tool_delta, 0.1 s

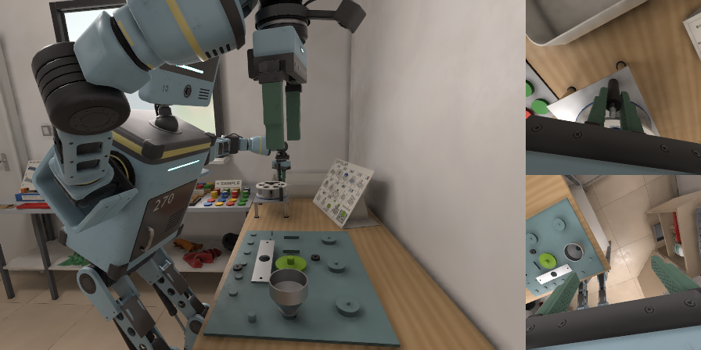R 30 23 363, 0 100 0, -29 0 -96, 110. L 97 369 1527, 0 100 0, 71 0 -71, 19. Base. Camera 517, -1 21 98, 100 4 0

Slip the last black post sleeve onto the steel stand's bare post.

R501500500 L500501501500500500510 B500500500
